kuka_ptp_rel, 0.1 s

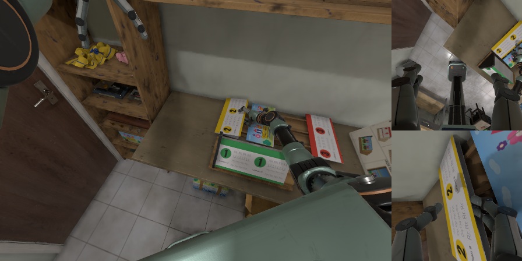R joints 19 31 53 69 -35 110, 655 -490 76, 78 11 -62, -53 -41 -74, 53, tips 0 -35 145, 12 34 146, -12 34 147. L joints 114 -18 2 8 -115 110, 622 39 589, 0 0 -100, 0 -100 0, 126, tips 0 75 145, 12 -74 147, -12 -74 147. Torso joints 857. Base. Camera 126 -25 771, 58 -19 -79, -31 -95 0

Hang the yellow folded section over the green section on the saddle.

R: PTP_REL {A1 -0.62, A2 0.66, A3 0.72, A4 4.30, A5 0.05, A6 -1.31}
R: GRIP(52.9)
L: PTP_REL {A1 -0.03, A2 0.00, A3 0.06, A4 -0.01, A5 -0.03, A6 0.00}
